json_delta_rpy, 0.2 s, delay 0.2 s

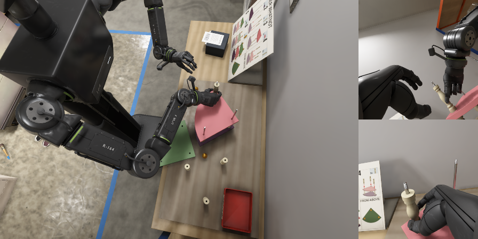R 523 112 175, 23 73 -64, 95 -30 0, 12, tips 13 22 104, 13 55 105, 5 36 62, -8 34 56, -18 33 50. L 403 191 212, 82 -43 -37, -33 17 -93, 40, tips 13 -13 105, 20 -66 105, 5 -66 106, -9 -34 55, -18 -33 50. Base. Camera 491 -308 941, -14 32 -94, 98 17 -8

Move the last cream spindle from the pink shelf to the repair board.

{"right": {"grip": 0.00, "thumb": {"thumb_x": 0.5, "thumb_y": 7.7, "thumb_z": -2.4}, "index": {"index_x": 1.1, "index_y": -7.4, "index_z": -2.3}, "middle": {"middle_x": 1.1, "middle_y": -0.1, "middle_z": -3.3}, "ring": {"ring_x": 0.0, "ring_y": 0.0, "ring_z": -2.2}, "little": {"little_x": -0.4, "little_y": 0.0, "little_z": -1.2}}, "left": {"grip": 0.49}}
